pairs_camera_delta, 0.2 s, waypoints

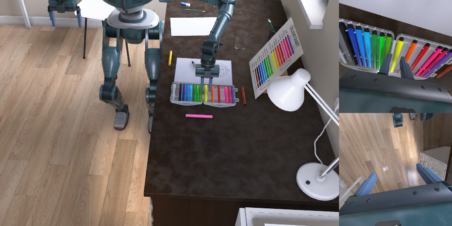R -469 -410 1671, -1 71 70, 100 5 -4, 110. L 177 -118 1779, -2 86 50, 100 5 -5, 27. Base. Camera 1937, 1 -72 -70

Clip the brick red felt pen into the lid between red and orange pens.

L: position x=+5 y=-14 z=-7 rotation rx=+0.0 ry=+0.7 rz=+0.7
